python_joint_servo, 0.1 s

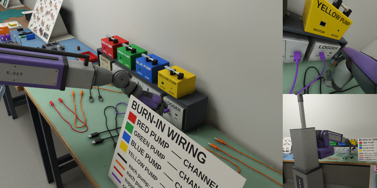R joints -7 74 72 -21 -31 41, 719 65 868, 17 11 -98, 94 -32 12, 6, tips 18 30 104, 18 66 105, 6 36 86, -9 31 78, -18 32 70. Torso joints 704. Base. Camera 483 -861 1530, 16 84 -51, 98 -20 -1
arm.servo_j([-0.119, 1.286, 0.072, -0.360, -0.549, 0.722])
arm.gripper.move(0.006)
arm.move_thumb(0.018, 0.030, 0.104)
arm.move_index(0.018, 0.066, 0.105)
arm.move_middle(0.006, 0.036, 0.086)
arm.move_ring(-0.009, 0.031, 0.078)
arm.move_little(-0.018, 0.032, 0.070)
torso.move(0.704)
base.move(0.000, 0.000, 0.000)

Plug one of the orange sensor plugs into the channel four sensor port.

arm.servo_j([-0.076, 1.287, 0.074, -0.223, -0.516, 0.409])
arm.move_thumb(0.018, 0.029, 0.104)
arm.move_index(0.017, 0.066, 0.105)
arm.move_ring(-0.009, 0.031, 0.077)
